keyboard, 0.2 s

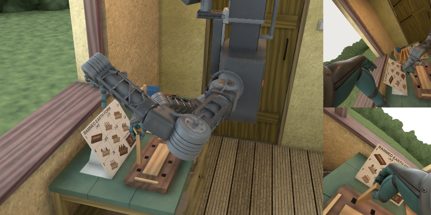R -109 878 1378, 0 100 0, -95 0 31, 14, tips 15 32 124, 24 61 125, 6 61 125, -10 43 56. L -216 526 1111, -6 97 25, 22 26 -94, 96, tips 15 12 123, 21 -106 124, 4 -106 125, -13 -107 122. Base. Camera 1104, 0 46 89, 100 0 0

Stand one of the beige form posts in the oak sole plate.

R> a4 f8 s11 x14
